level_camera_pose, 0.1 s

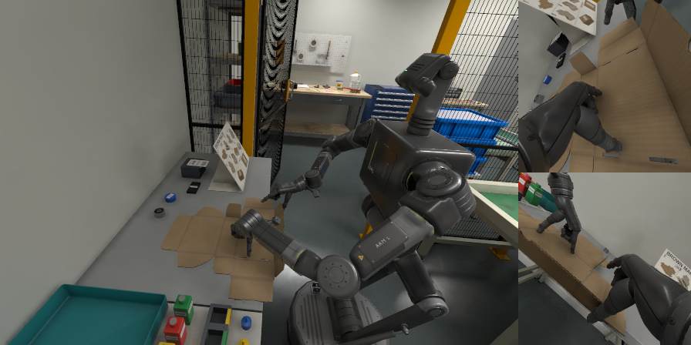R 102 661 865, -49 87 -10, -85 -50 -18, 72, tips 15 -12 123, 15 106 123, 6 44 74, -10 40 66, -22 39 60. L -19 711 674, -1 100 -1, 29 -1 -96, 73, tips 15 13 122, 15 -108 123, 6 -43 75, -10 -41 66, -22 -39 60. Base. Camera 1523, 3 49 87, 100 -5 0
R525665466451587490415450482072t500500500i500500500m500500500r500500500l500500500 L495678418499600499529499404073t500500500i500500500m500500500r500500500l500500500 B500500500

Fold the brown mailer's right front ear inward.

R516666467451587489415450482072 L496681418500600500528500404058t497494501i503496498
